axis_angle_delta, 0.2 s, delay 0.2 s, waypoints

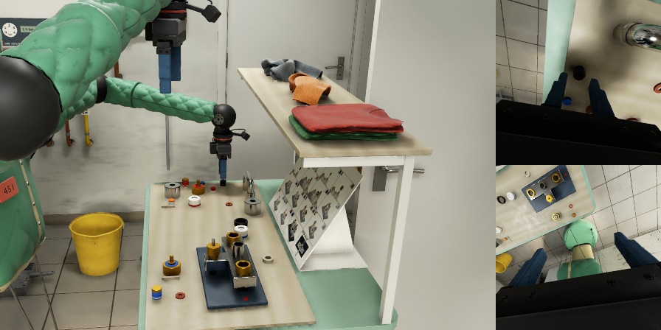R 538 -96 1376, 0 0 -100, 0 -100 0, 110. L 593 655 896, 0 0 -100, 18 -98 0, 36. Camera 712 -1147 1593, -2 94 -35, 100 3 3

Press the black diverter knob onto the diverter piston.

right position: 0.0 0.1 0.0; rotation: 0.54 -0.75 -0.39 0.1
left position: 0.2 0.0 -0.3
